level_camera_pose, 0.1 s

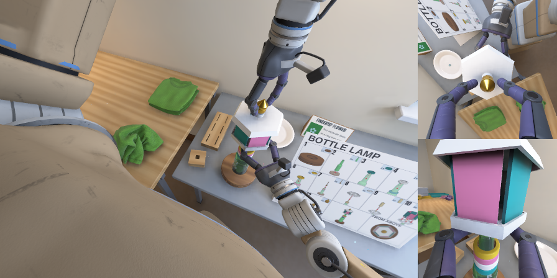R 130 412 285, -36 -2 93, 93 0 36, 29, tips 0 -23 146, 0 23 146. L 128 278 291, 0 100 0, -79 0 -62, 35, tips 0 26 145, 0 -25 146. Base. Head 40 55. Camera 666, 0 82 57, 100 0 0
R533603321464498593593500536029t500500500i500500500 L532569323500600500421500438035t500500500i500500500 B500500500 E500500

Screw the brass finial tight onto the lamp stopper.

R533603321464498593593500536015t500506498i500492498 L532569323500600500421500439036i500499500
